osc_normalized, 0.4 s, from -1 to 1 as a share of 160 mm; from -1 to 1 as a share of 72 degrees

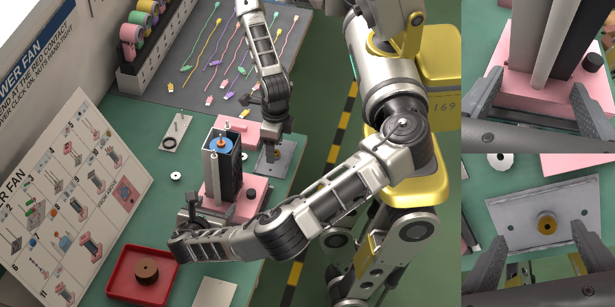R 265 -115 52, 0 0 -100, -36 -93 0, 69. L 426 64 60, -34 -84 -42, -93 38 0, 73. Base. Camera 413 1163 1459, -2 -67 -74, -100 7 -4

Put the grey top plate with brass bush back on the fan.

[-0.023, -0.056, -0.138, 0.000, 0.000, 0.000, 0.27, 0.000, 0.000, 0.000, 0.000, 0.000, 0.000, -0.32, 0.000, 0.000, 0.000]
